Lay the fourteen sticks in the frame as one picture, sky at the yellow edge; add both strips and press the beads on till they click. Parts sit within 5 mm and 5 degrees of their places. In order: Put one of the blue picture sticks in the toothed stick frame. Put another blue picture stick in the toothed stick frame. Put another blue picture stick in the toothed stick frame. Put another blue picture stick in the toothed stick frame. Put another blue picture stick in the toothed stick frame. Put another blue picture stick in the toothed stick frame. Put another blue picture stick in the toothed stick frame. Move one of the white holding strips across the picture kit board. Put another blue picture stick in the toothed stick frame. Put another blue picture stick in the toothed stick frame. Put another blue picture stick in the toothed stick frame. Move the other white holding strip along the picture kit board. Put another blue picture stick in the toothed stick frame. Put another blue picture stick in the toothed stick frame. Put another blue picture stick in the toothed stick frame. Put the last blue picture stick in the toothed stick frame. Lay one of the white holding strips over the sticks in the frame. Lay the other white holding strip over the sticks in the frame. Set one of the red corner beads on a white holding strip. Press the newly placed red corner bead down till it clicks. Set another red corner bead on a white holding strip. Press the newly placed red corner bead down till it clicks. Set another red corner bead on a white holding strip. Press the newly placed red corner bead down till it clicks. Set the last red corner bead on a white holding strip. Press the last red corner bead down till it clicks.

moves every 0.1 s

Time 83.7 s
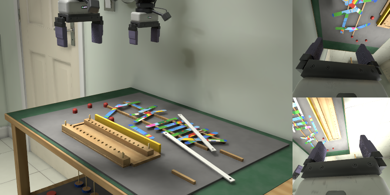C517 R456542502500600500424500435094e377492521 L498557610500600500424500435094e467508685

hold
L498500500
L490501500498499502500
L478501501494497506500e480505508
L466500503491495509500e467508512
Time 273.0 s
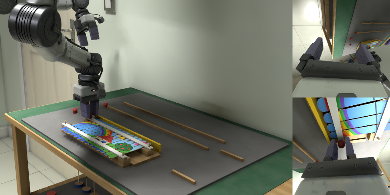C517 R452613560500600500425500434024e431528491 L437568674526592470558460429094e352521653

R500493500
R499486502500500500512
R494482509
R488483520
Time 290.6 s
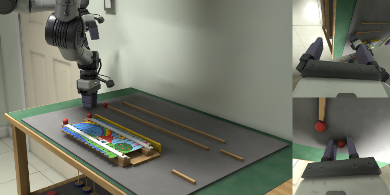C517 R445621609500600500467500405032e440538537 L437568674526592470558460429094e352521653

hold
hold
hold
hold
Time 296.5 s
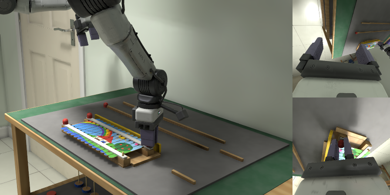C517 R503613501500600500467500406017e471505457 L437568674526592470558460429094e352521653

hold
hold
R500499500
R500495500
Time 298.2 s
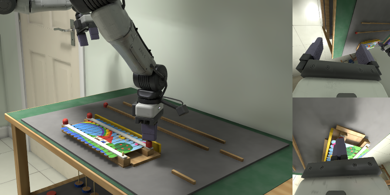C517 R503609501500600500467500405000e471503455 L437568674526592470558460429094e352521653

R500505500
R500507500
R500508500
R500511500
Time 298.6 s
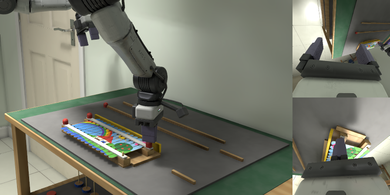C517 R503611501500600500467500406000e471504456 L437568674526592469558460429094e352520653

R500513500
R500514500
hold
hold
R500509500
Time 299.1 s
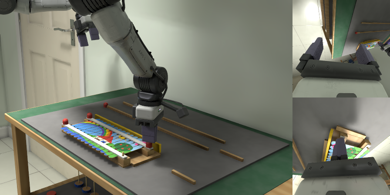C517 R503611501500600500467500405000e471504457 L437568674526592469558460429094e352520653

R500504500
R500500500
R500496500500500500524
hold
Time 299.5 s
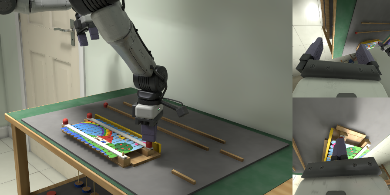C517 R503610501500600500467500405000e471504456 L437568674526592470558460429094e352521653

hold
R500499500
hold
hold
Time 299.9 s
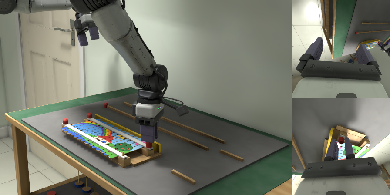C517 R503609501500600500467500405024e471503456 L437568674526592470558460429094e352521653

hold
hold
R500501500
R500506500
R500511500
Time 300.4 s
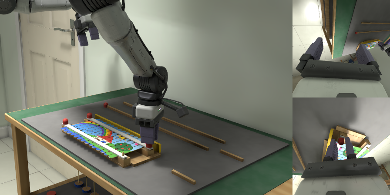C517 R503611501500600500467500406024e471504456 L437568674526592469558460429094e352521653

R500510500
R500505500
R500502500
hold
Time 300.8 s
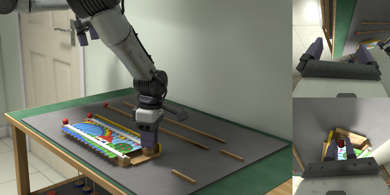C517 R503613501500600500467500405024e471506458 L437568674526592470558460429094e352521653

hold
R500500500500500500490
hold
hold
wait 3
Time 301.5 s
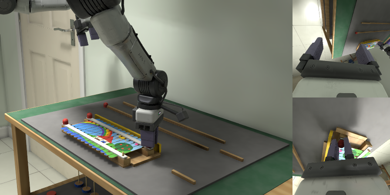C517 R503613501500600500467500405017e471506458 L437568674526592470558460429094e352521653

hold
R500499500
R500497500
hold
R500498500
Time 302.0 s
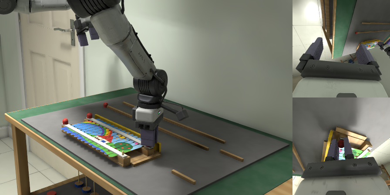C517 R503612501500600500467500405017e471505457 L437568674526592470558460429094e352521653

hold
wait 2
R500501500
R500503500500500500510
R500502500500500500506
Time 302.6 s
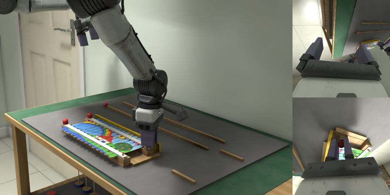C517 R503613501500600500467500405017e471506458 L437568674526592470558460429094e352521653

hold
hold
hold
hold
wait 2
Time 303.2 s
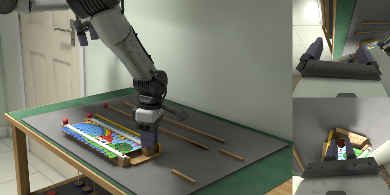C517 R503613501500600500467500405023e471506458 L437568674526592470558460429094e352521653

R500492500
R499484502500500500513
R495481513500502500500
R489484528500504500500
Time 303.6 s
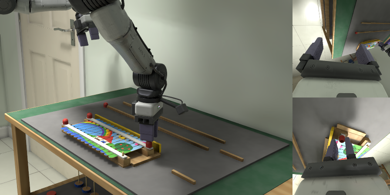C517 R502607503500600500466500406023e471503456 L437568674526592469558460429094e352521653

R483490542500505500500e490515510
R481495549500506500500e487523518
R481498551500507500500e484528524
R479499552500507500500e482529528
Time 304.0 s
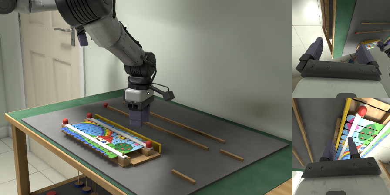C517 R494604523500600500458500409036e465512462 L437568674526592470558460429094e352520653

R479500552500507500500e482529530
R480500551500507500500
R480500551500507500500
R480499551500506500500
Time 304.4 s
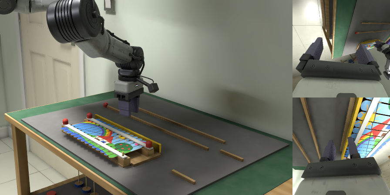C517 R486604545500600500449500414036e457524477 L437568674526592470558460429094e352521653

R480499552500506500500
R480499551500507500500e484520540
R479500551500507500500e486517541
R480499551500507500500e485515543
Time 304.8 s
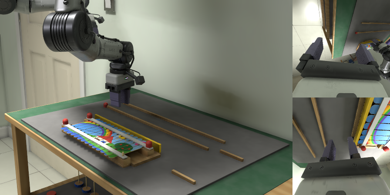C517 R477604568500600500440500420036e450533495 L437568674526592470558460429094e352521653

R479499551500507500500e484513544
R480499551501507500500e485510545
R480499551500506500500e486507546
R480499551500506500500e487505547
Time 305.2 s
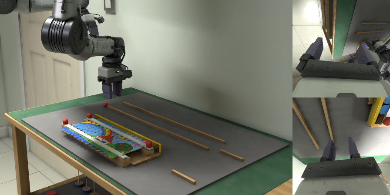C517 R468604590500600500432500426036e443538515 L437568674526592470558460429094e352520653

R479500551500507500500e488503547
R480502548500507500500e490500546
R484506541501505500500
R488509531501504500500
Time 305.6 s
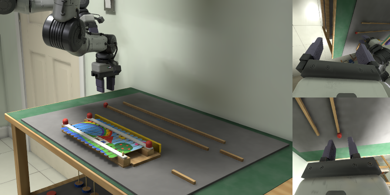C517 R460605610500600500426500433036e439538534 L437568674526592470558460429094e352521653

R493512516
R498513505
R501511499
R500508499
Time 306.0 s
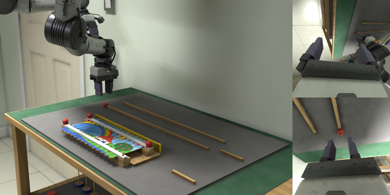C517 R458610615500600500425500434036e439538539 L437568674526592470558460429094e352521653

R499504500500500500500
hold
hold
R503508497500500500496
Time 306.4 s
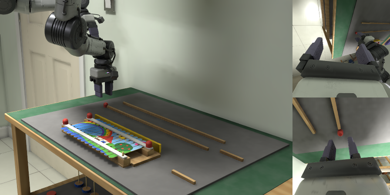C517 R458611615500600500425500434036e439538540 L437568674526592470558460429094e352521653

R506516494
R506518494
R503517497
R501513499
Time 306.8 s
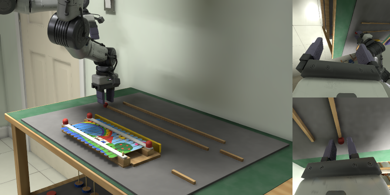C517 R460618613500600500425500434032e441538541 L437568674526592470558460429094e352521653

R500508500
R500504500
R500502500
hold
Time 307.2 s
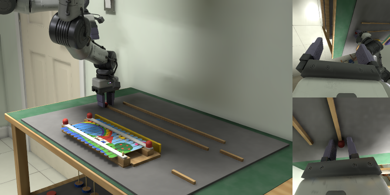C517 R460621613500600500425500434032e442538542 L437568674526592470558460429094e352521653

hold
R499500500500500500480
hold
hold
hold
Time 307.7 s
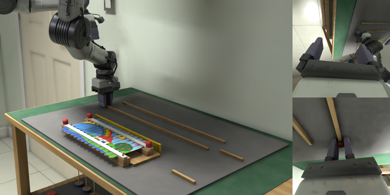C517 R460621613500600500425500434017e442538542 L437568674526592470558460429094e352521653

hold
hold
hold
R500500500500500500494
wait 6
R500492500e502501495
R500483500
